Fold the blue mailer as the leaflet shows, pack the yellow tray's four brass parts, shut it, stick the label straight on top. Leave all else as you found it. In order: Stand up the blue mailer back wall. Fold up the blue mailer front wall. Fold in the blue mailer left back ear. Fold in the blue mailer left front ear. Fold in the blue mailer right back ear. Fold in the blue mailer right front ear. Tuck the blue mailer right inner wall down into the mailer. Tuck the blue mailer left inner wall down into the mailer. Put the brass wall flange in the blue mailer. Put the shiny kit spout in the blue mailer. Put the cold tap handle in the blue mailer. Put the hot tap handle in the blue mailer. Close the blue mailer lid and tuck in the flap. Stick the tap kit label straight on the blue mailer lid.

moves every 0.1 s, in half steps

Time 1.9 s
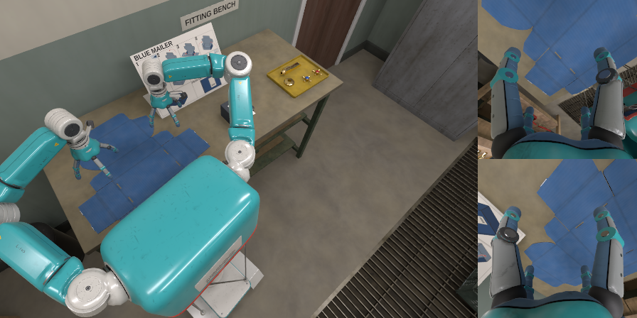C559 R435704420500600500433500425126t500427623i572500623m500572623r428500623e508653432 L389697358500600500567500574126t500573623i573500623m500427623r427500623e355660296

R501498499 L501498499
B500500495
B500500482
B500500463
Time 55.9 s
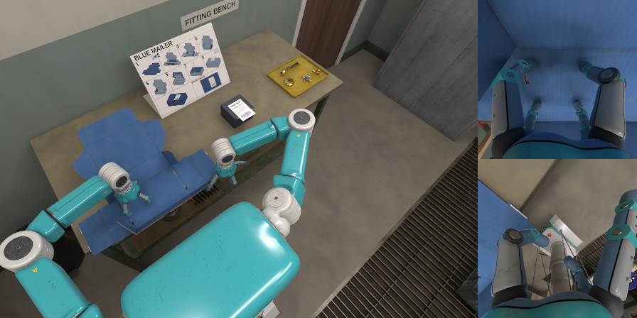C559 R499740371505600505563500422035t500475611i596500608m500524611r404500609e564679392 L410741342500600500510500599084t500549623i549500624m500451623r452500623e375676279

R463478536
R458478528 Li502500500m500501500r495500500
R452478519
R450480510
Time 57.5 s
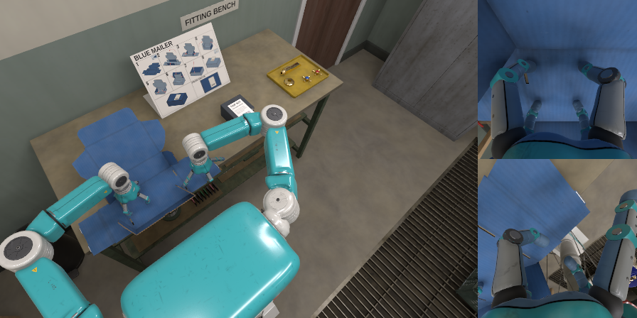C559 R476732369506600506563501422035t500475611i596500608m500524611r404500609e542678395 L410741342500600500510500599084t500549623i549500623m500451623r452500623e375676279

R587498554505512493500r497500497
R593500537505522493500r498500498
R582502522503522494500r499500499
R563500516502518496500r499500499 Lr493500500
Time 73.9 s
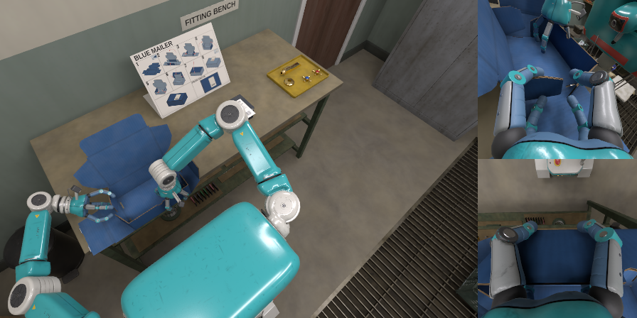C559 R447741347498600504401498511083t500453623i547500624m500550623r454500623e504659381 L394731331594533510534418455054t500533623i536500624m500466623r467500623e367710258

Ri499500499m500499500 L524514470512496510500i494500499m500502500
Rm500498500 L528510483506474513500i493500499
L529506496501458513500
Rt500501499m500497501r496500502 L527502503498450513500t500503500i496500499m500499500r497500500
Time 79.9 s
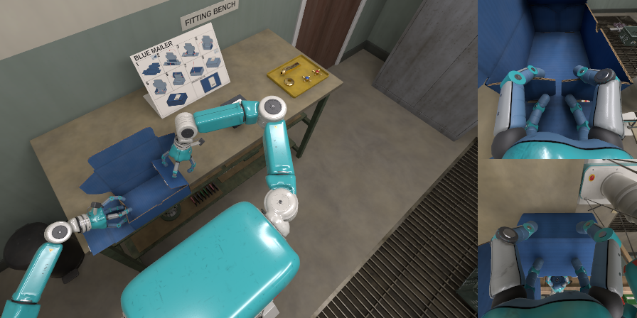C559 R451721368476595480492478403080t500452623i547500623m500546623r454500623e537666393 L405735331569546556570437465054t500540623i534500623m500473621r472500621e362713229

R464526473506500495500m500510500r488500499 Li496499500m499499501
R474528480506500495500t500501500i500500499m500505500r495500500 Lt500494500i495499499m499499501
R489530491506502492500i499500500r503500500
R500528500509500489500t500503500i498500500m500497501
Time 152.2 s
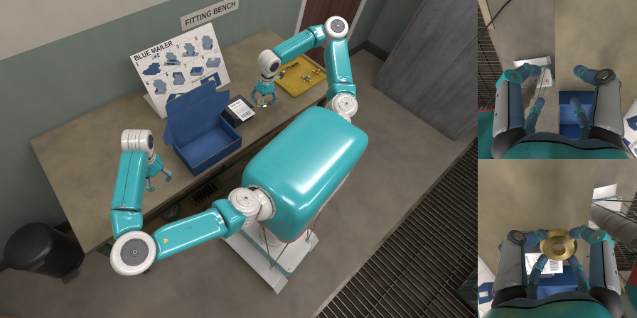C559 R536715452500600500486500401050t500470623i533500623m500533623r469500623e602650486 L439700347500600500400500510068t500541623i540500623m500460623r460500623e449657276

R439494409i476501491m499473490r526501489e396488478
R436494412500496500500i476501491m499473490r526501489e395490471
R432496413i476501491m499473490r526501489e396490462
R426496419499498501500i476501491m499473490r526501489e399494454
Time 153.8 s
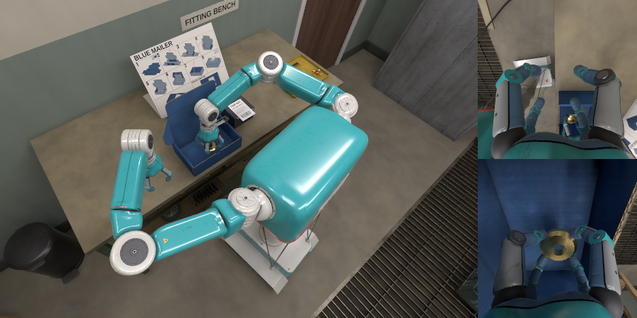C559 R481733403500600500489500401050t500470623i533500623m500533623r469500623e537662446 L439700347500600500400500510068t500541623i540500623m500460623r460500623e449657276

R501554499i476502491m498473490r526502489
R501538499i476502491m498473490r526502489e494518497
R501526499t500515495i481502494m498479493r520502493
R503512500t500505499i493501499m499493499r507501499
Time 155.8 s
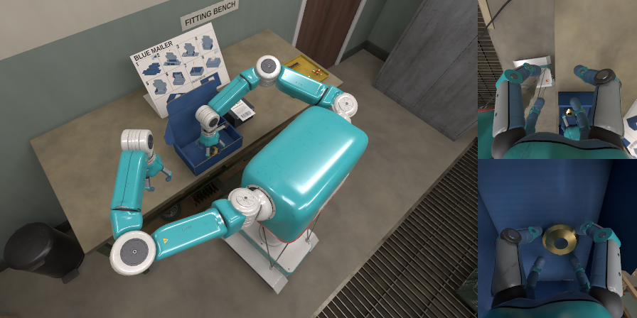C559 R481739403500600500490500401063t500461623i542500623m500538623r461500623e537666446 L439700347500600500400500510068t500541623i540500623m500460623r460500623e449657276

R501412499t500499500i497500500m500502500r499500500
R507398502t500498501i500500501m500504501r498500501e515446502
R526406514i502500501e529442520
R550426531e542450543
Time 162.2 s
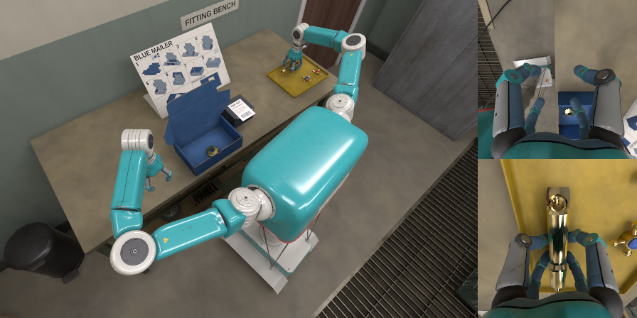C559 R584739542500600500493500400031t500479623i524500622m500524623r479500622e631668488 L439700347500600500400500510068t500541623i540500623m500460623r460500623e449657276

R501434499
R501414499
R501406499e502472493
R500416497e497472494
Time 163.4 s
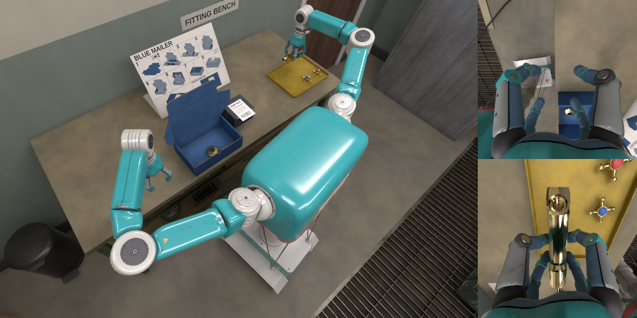C559 R582715537500600500492500400031t500479623i524500622m500524623r479500622e634660485 L439700347500600500400500510068t500541623i540500623m500460623r460500623e449657276

R450494410
R449494403
R448494401497500500500
R447494403e492488500
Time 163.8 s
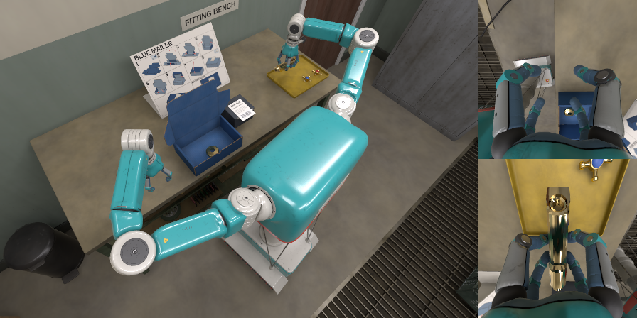C559 R571715517500600501492501400031t500479623i524500622m500524623r479500622e636659484 L439700347500600500400500510068t500541623i540500623m500460623r460500623e449657276

R445494401i468501480r531501480e483486502
R445494401e477488505
R447496403500502500500
R448496404
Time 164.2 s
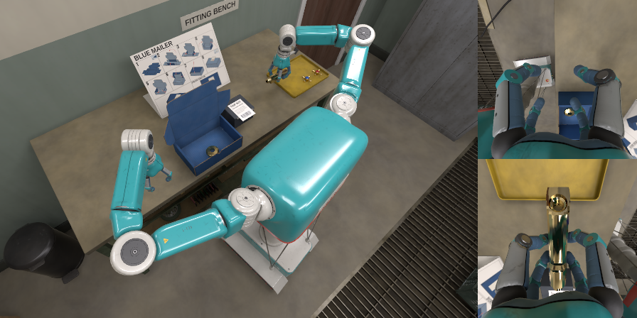C559 R557715494500600501492501400031t500479623i524500622m500524623r479500622e631656485 L439700347500600500400500510068t500541623i540500623m500460623r460500623e449657276

R447494403
R447494403497500500500
R448494401e436486510
R447494403e427482506
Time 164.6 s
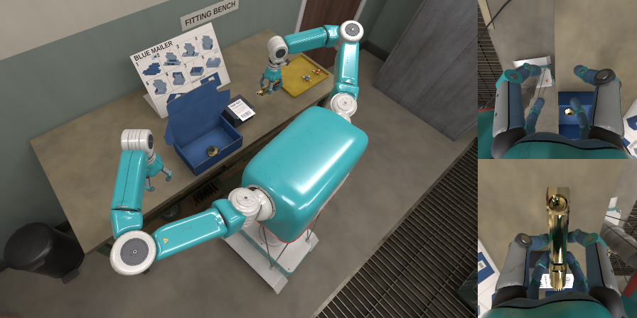C559 R546715472500600500492500400031t500479623i524500622m500524623r479500622e619654487 L439700347500600500400500510068t500541623i540500623m500460623r460500623e449657276

R448494404e421482502
R448494404500502500500e414484497
R447494403e408484491
R447494403e403488485
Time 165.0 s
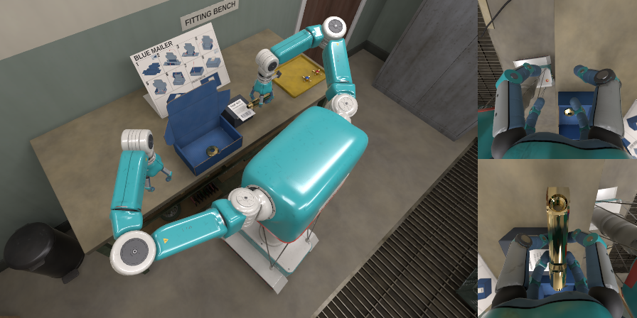C559 R534714452500600501491501400031t500479623i524500622m500524623r479500622e600650486 L439700347500600500400500510068t500541623i540500623m500460623r460500623e449657276

R445494404t500523487i468501480m501466479r531501481e401486477
R438496411e398488468
R430496417e399490460
R418496428e399500454
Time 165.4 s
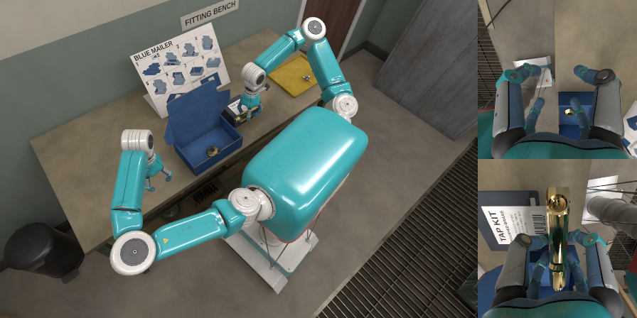C559 R520714433500600501491501400031t500479623i524500622m500524623r479500622e578648480 L439700347500600500400500510068t500541623i540500623m500460623r460500623e449657276

R409496439e405502449
R403496450e411510446
R400496458i468501480m501466479r531501481e418512442
R400498461i468501480m501466479r531501481e421518437
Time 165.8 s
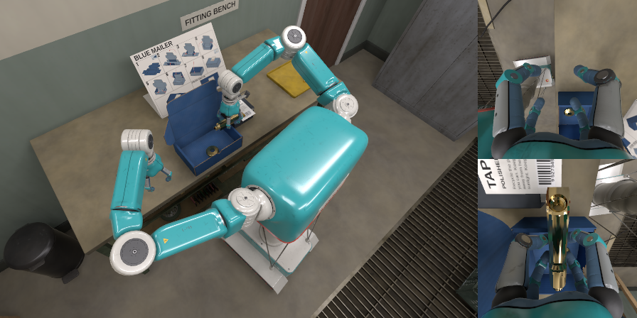C559 R498715422500600500491500400031t500479623i524500622m500524623r479500622e558650468 L439700347500600500400500510068t500541623i540500623m500460623r460500623e449657276

R398498463i468501480m501466479r531501481e424522431
R397500461i468501480m501466479r531501481e429524424
R401504463i468501480m501466479r531501481e432530419
R426528472i468501480m501466479r531501481e448538437
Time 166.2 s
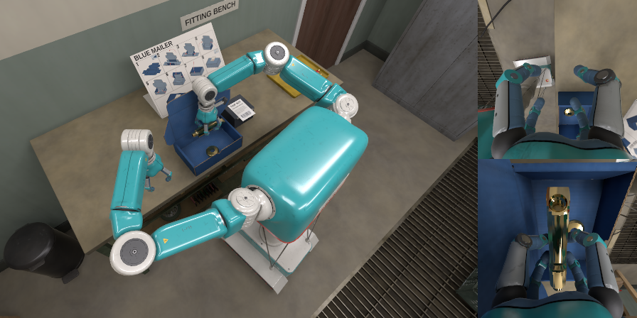C559 R479716414500600500491500400031t500479623i524500622m500524623r479500622e542655451 L439700347500600500400500510068t500541623i540500623m500460623r460500623e449657276

R457554485i468501480m501466479r531501481e468542464
R482570498i468501480m501466479r531502481e482544489
R494572500i468502480m501466479r531502481e490542501
R500564500i468502480m501466479r531502481e496534504
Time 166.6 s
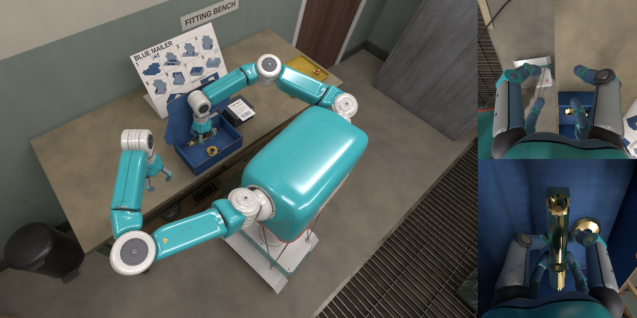C559 R473732412500600500491500400031t500479623i524500622m500524623r479500622e537665446 L439700347500600500400500510068t500541623i540500623m500460623r460500623e449657276

R501552499i468502480m501466479r531502481e494526500
R503540500i468502480m501466479r531502481
R501526499t500518491i475501486m501473486r524501487
R501512499t500506498i491501497m500490497r509501497
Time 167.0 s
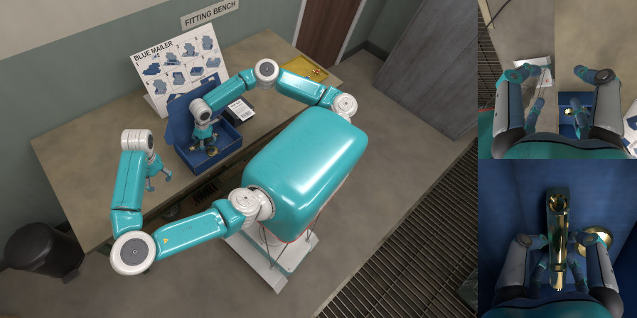C559 R473741412500600500491500400032t500479623i524500622m500524623r478500623e536670446 L439700347500600500400500510068t500541623i540500623m500460623r460500623e449657276

R501500499t500499500i501500500m500501500r499500500
Rt500498500i502500500m500502500r498500500
Rt500497499i502500499m500502499r498500499
Rt500497499i503500499m500503499r497500499
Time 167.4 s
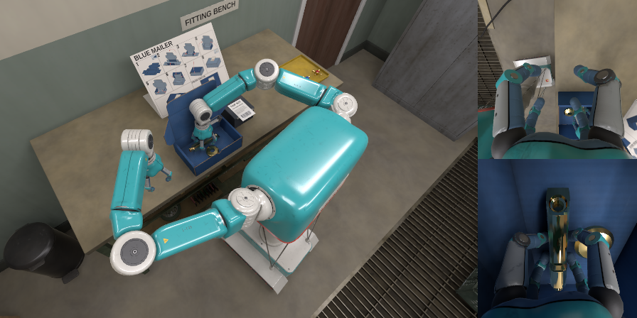C559 R473741412500600500491500400039t500476623i527500623m500528623r475500623e536670446 L439700347500600500400500510068t500541623i540500623m500460623r460500623e449657276

Rt500492500i507500500m500507500r492500500
Rt500492500i508500500m500507500r491500500
Rt500495500i504500500m500503500r494500500
Ri500500501m500499500r498500500
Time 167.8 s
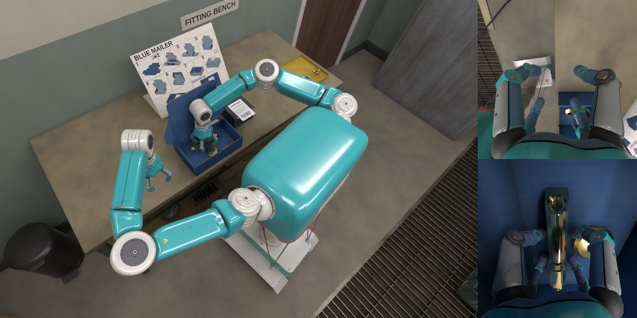C559 R473741412500600500491500400051t500469623i534500622m500533623r468500623e536670446 L439700347500600500400500510068t500541623i540500623m500460623r460500623e449657276

Ri499500500m500499500r501500500
Rt500504499i494500499m500494499r506500499
Rt500508498i490500497m500490497r511500497
Rt500499501i500500501m500500501r499500501
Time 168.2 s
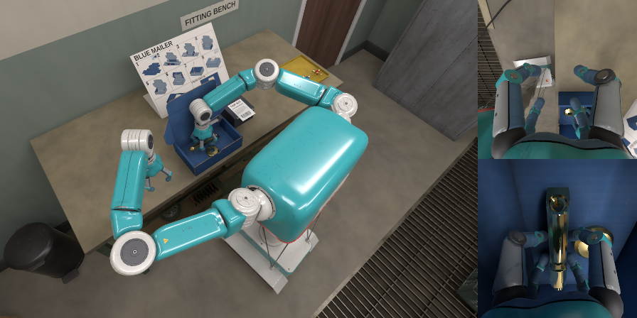C559 R473741412500600500491500400040t500474622i527500621m500527622r474500621e536670446 L439700347500600500400500510068t500541623i540500623m500460623r460500623e449657276

Rm500504501
R500494500i505500502m500505502r494500502
R501470499i502500500m500503500
R501442499t500499500m500501500r499500500
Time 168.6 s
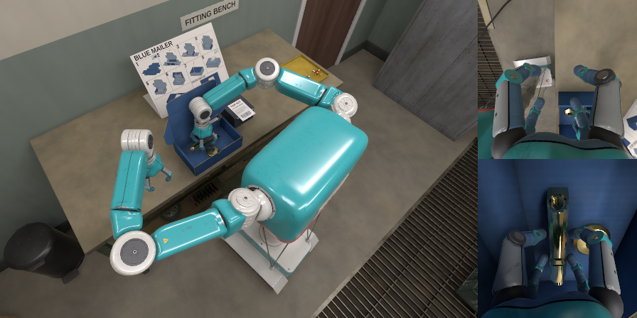C559 R473737413500600500491500400050t500469623i532500623m500532623r468500623e536669446 L439700347500600500400500510068t500541623i540500623m500460623r460500623e449657276

R503414497
R507400499t500504500i496500500m500496500r505500500e514446501
R529406508499500499500i495500500m500495500e526442520
R556426517t500501500i499500500m500499500r502500500e539448543
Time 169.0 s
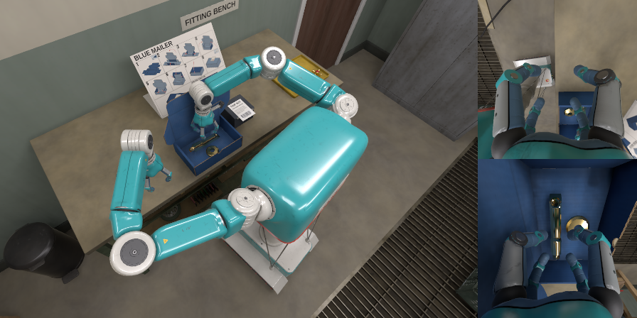C559 R476720413500600500491500400044t500472623i529500623m500529623r471500623e540658448 L439700347500600500400500510068t500541623i540500623m500460623r460500623e449657276

R582456528t500509497i487500496m500487496r514500495e555460566
R597482536t500501500i498500500m500498500r501500500e567468577
R604494538t500505498i493500498m500493498r507500498e574476576
R606494536t500497501i504500502m500504502r495500502e576482569
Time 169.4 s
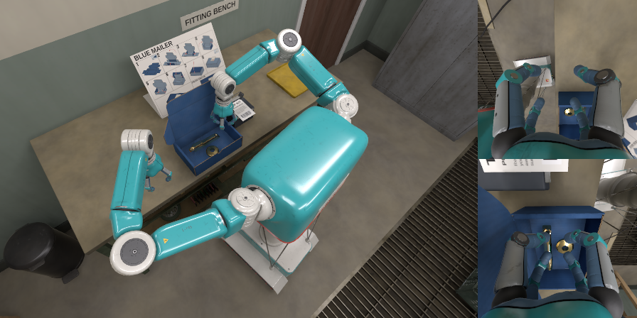C559 R498714422500600500491500400033t500476622i522500622m500523622r478500622e553650464 L439700347500600500400500510068t500541623i540500623m500460623r460500623e449657276

R606496536e581482562
R603496539
R601496546
R597498553
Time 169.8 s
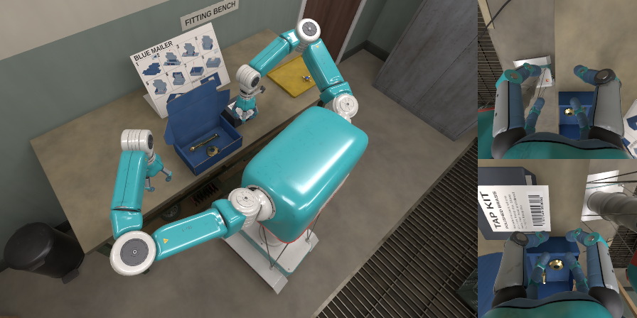C559 R519714431499600500491500400040t500473623i526500623m500527623r474500623e572648477 L439700347500600500400500510068t500541623i540500623m500460623r460500623e449657276

R591498561500496500500
R585500566e606504536
R580502573501496499500e609506528
R576502577500494497500e608512521
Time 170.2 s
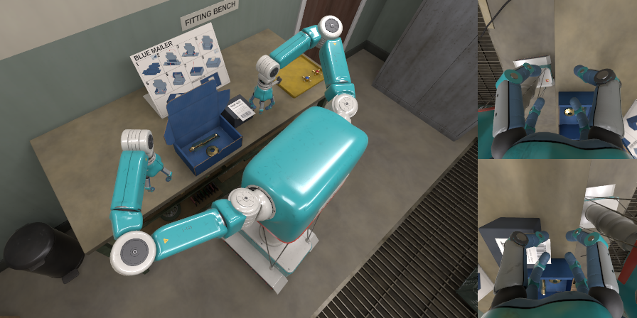C559 R537714447499600500494500400040t500473623i526500623m500527623r474500623e595649485 L439700347500600500400500510068t500541623i540500623m500460623r460500623e449657276

R575502580
R575502580500494500500
R574502579501494501500
R573502580503494500500
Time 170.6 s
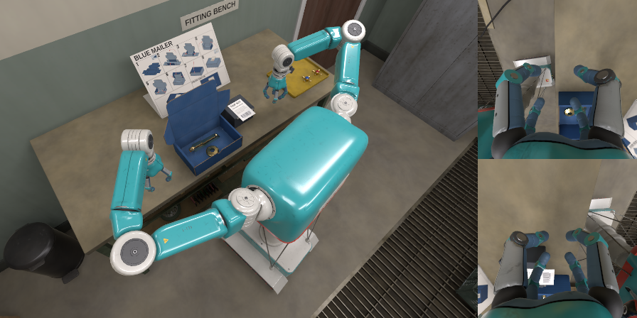C559 R553715464499600500498500400040t500473623i526500623m500527623r474500623e620653487 L439700347500600500400500510068t500541623i540500623m500460623r460500623e449657276

R573502580501496499500
R573502580500496500500
R575502580500494500500
R575502580501494499500
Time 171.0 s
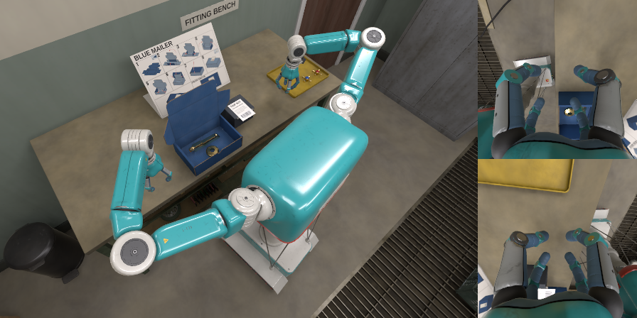C559 R569716482500600499501499400040t500473623i526500623m500527623r474500623e640657481 L439700347500600500400500510068t500541623i540500623m500460623r460500623e449657276

R573502580503496500500
R573502580501496501500
R574502581500494500500
R574502581501494499500
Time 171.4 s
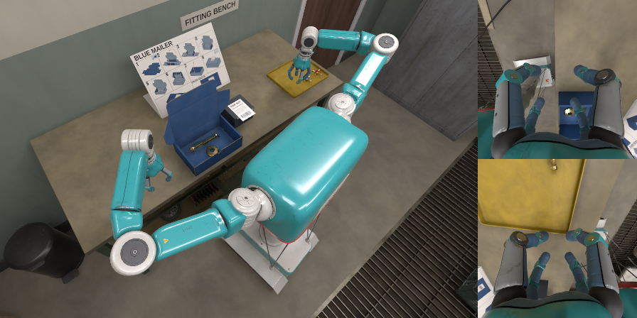C559 R585717500500600499505499400040t500473623i526500623m500527623r474500623e652658474 L439700347500600500400500510068t500541623i540500623m500460623r460500623e449657276

R573502580501494499500
R574502579503494500500
R574504579503494500500
R567510574
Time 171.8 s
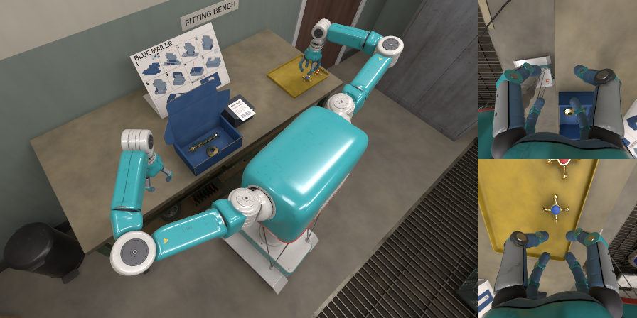C559 R601719517500600500509500400040t500473623i526500623m500527623r474500623e657658471 L439700347500600500400500510068t500541623i540500623m500460623r460500623e449657276

R546528550500498500500
R522540524500498500500
R507528507
hold
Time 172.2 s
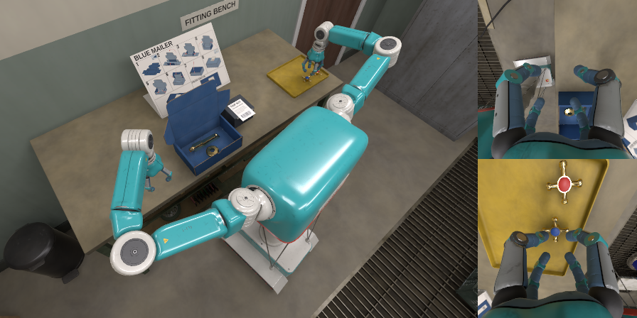C559 R605725522500600499510499400040t500473623i526500623m500527623r474500623e656659471 L439700347500600500400500510068t500541623i540500623m500460623r460500623e449657276

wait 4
R501496499
hold
hold
hold
R499516501
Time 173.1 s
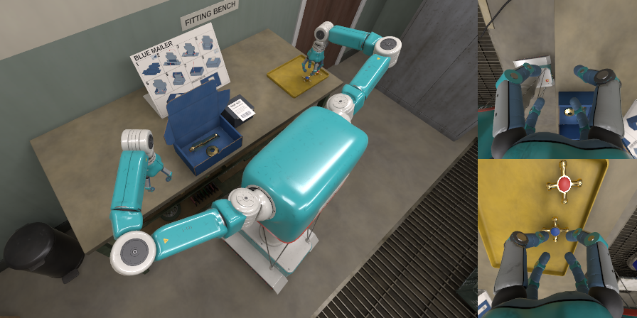C559 R605725522500600500510500400040t500473623i526500623m500527623r474500623e656659471 L439700347500600500400500510068t500541623i540500623m500460623r460500623e449657276

R496534504501498499500
R497542506
R499540501500498500500
R500536500
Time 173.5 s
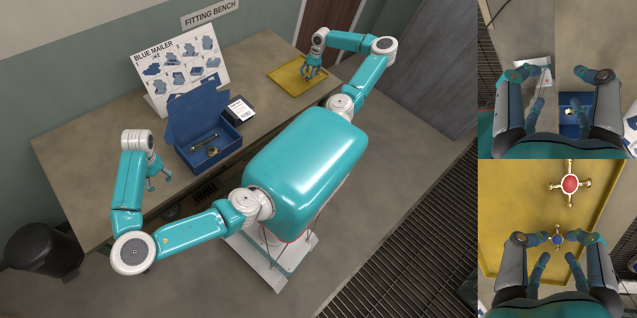C559 R605733523500600500511500401040t500473623i526500623m500527623r474500623e654660473 L439700347500600500400500510068t500541623i540500623m500460623r460500623e449657276

R500534500
R500532500
R501528499
R501516499
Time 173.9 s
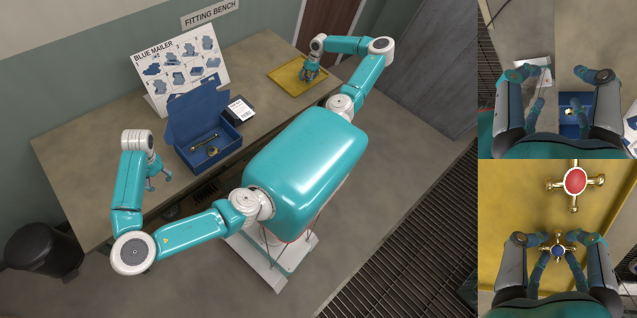C559 R604741523500600500511500401040t500473623i526500623m500527623r474500623e653662475 L439700347500600500400500510068t500541623i540500623m500460623r460500623e449657276

hold
Rt500505500i495500500m500495500r505500500
hold
Rt500505500m500495500r506500500
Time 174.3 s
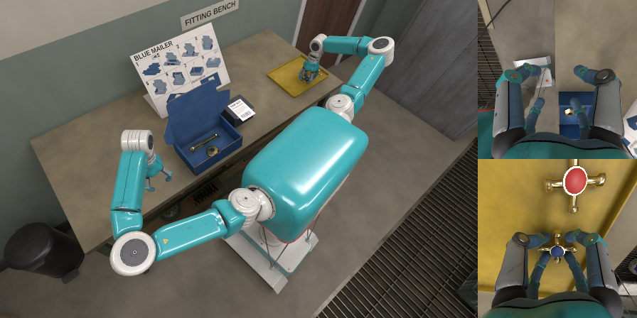C559 R604741523500600500511500401036t500476623i525500623m500525623r475500623e653662475 L439700347500600500400500510068t500541623i540500623m500460623r460500623e449657276

Rt500505500i495500500m500495500r505500500
Rt500504500i496500500m500495500r505500500
Rt500505500i496500500m500495500r505500500
Rt500505500i496500500m500495500r505500500
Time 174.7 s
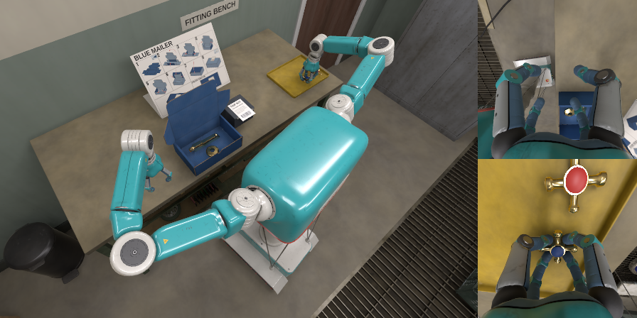C559 R604741523500600500511500401023t500482623i519500623m500519623r482500623e653662475 L439700347500600500400500510068t500541623i540500623m500460623r460500623e449657276

Rt500505500i496500500m500496500r505500500
Rt500499500i496500500m500501500r505500500
R501506499500500500500t500503498i496500498m500495498r505500498
Rt500510495i487500493m500485493r514500492
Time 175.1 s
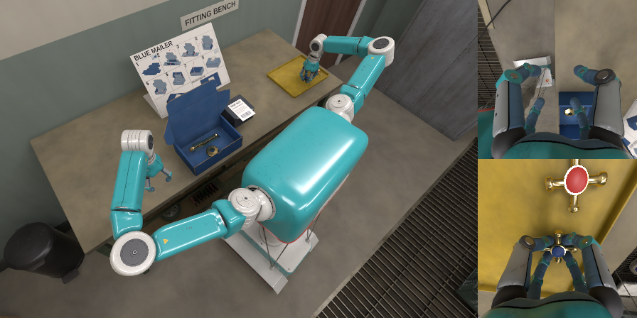C559 R604741523500600500511500401021t500484623i518500623m500518623r484500624e653662475 L439700347500600500400500510068t500541623i540500623m500460623r460500623e449657276

Rt500516491i479500487m500477487r521500486
R503498500t500516491i477500487m500477487r523500486
R503484500i477500487m500477487r521500488
R503466500r520500488
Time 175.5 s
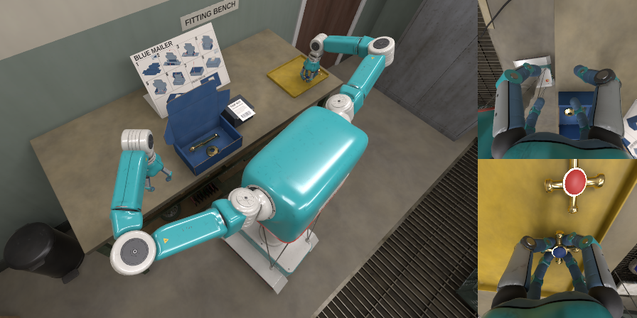C559 R605740523500600500511500401016t500487622i517500622m500517622r487500622e653662475 L439700347500600500400500510068t500541623i540500623m500460623r460500623e449657276

R500446497t500509495i483500491m500483491r513500493
R500428497
R500412500t500511495i481500490m501480490r515500492
R501414499t500512494i478500488m501478488r518500490
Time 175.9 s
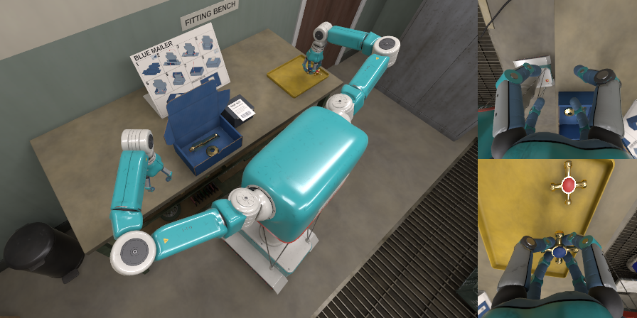C559 R604724523500600500511500401017t500487622i517500622m500517623r487500622e655660472 L439700347500600500400500510068t500541623i540500623m500460623r460500623e449657276

R501428499t500514492i476501486m501476486r520501488
R501452499i476501486m501476486r520501488
R501478499i476501486m501476486r520501488
Ri476501486m501476485r520501488
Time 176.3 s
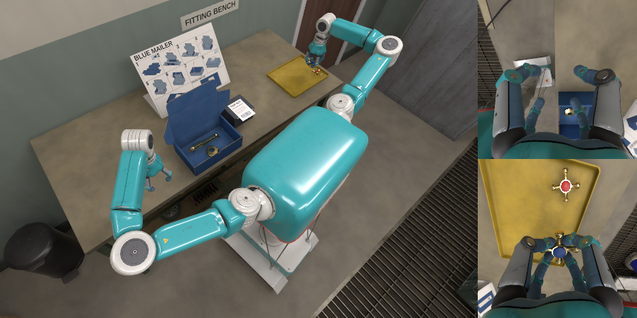C559 R605716523500600500511500401016t500487622i517500622m500517622r487500622e656658471 L439700347500600500400500510068t500541623i540500623m500460623r460500623e449657276

Ri476501486m501476485r519501488
Ri476501486m501476485r519501488
Ri476501486m502476485r519501488
Ri476501486m502476486r519501489
R500498500i476501486m502476486r519501489
Ri476501486m502476486r519501489
Ri476501485m502476485r519501488
Ri476502485m502476485r519502488
Ri476502486m502476486r519502489
R499498496i476502486m502476486r519502489
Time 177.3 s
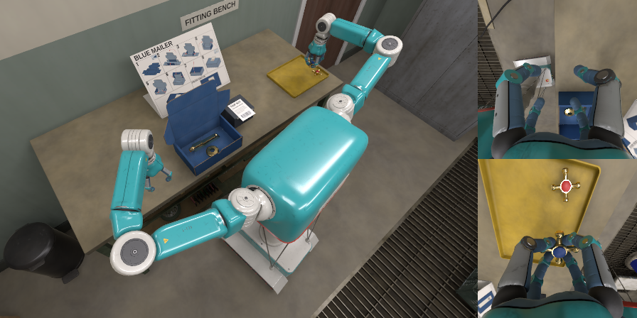C559 R604716523500600500511500401016t500487622i517500622m500517622r487500622e656658471 L439700347500600500400500510068t500541623i540500623m500460623r460500623e449657276

R483498478i476502486m502476486r519502489
R465496459499502501500i476502485m503476485r519502488
R446494438497504503500i476502486m503476485r519502489
R434494425496506504500i476502486m503476485r519502489
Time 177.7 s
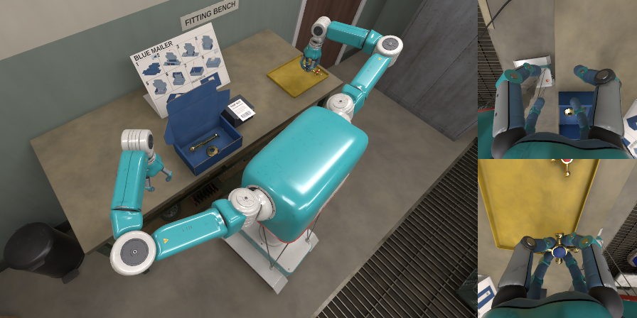C559 R596716513499600499509499400016t500487622i517500622m500517622r487500622e656658471 L439700347500600500400500510068t500541623i540500623m500460623r460500623e449657276

R429496419496506504500t501513493i476502486m503476485r519502489
R426496419496504504500t501513493i476502486m503476485r519502489
R427496417496504504500t501513492i476502485m503476485r519502489
R429494419496506504500t501513492i476502485m503476485r519502489
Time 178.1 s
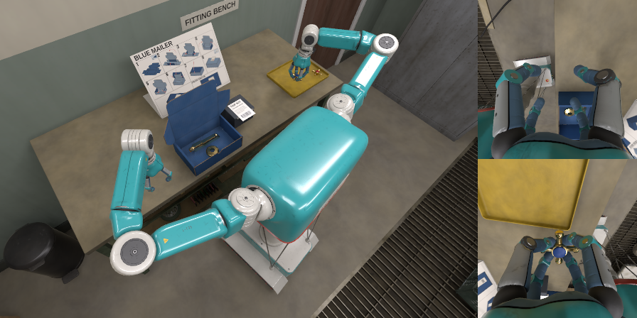C559 R580715495496600496506497400016t500487622i517500622m500517622r487500622e652658474 L439700347500600500400500510068t500541623i540500623m500460623r460500623e449657276

R429494419496506504500t501513492i476502485m503475485r519502489
R429496419496506504500t501513493i476502485m503476485r519503489e453496529
R427496417496506504500t501513493i476502485m503476485r518503489e443492530
R427494417496504504500t501513493i475502485m503476485r518503489e436492531
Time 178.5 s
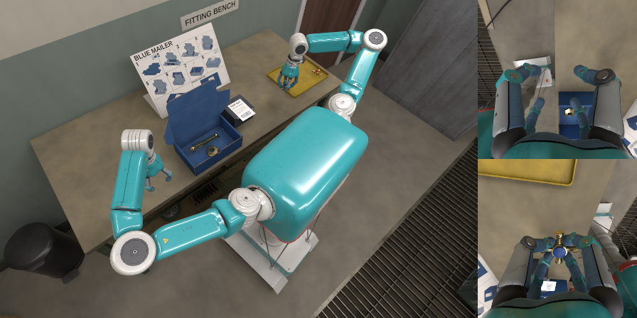C559 R566715480493600495502495400016t500487622i517500622m500517622r487500622e642658480 L439700347500600500400500510068t500541623i540500623m500460623r460500623e449657276

R429496419496504504500t501513493i475502485m503475485r518503490
R429496419496506504500t501513493i475503485m504475485r518503490
R429496419496506504500t501513493i475503485m504476485r518503490
R429494419496506504500t501513493i475503485m504476485r518503490
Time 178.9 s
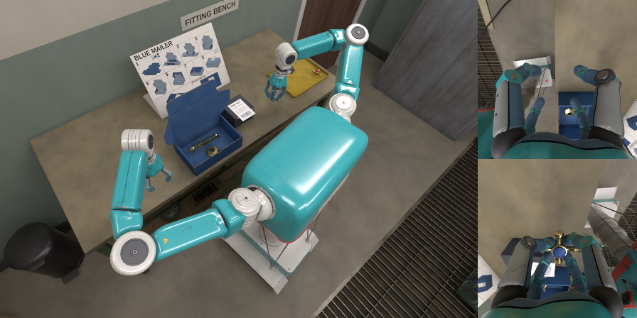C559 R548715460490599492498492400016t500487622i517500622m500517622r487500622e625657487 L439700347500600500400500510068t500541623i540500623m500460623r460500623e449657276

R429494419496506504500t501513493i475503485m504476485r518503490
R429496419496506504500t501513493i476503485m504475485r518503490e396486505
R427496420496506504500t501513493i476503485m504475485r518503490
R427494420497504503500t501513493i475503485m504476485r518503490
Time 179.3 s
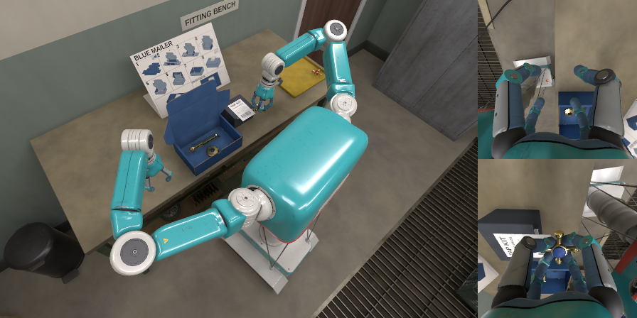C559 R532714442487599489494489401016t500487622i517500622m500517622r487500622e603655488 L439700347500600500400500510068t500541623i540500623m500460623r460500623e449657276

R424494423497504503500t501513493i475503485m504476485r518503490
R421496425497504503500t501513493i475503485m504475485r518503490
R420498427t501513493i475503485m504475485r518503490e394494464
R417498430t501513493i476503485m504476485r518503490e397494455
